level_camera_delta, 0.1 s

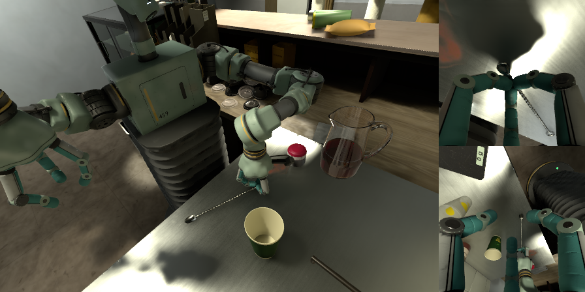R -325 281 245, 1 100 0, 23 0 97, 47, tips 0 -32 147, 27 16 146, -27 16 146. L 31 577 421, 0 100 0, 38 0 -93, 2, tips 0 10 132, 6 -5 132, -7 -5 133. Camera 1519, -10 68 73, 99 15 0

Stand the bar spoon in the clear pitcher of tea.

R500500500500500500501t500500500i500500500m500500500 L505460501500500500498t500497498i497503497m504504496
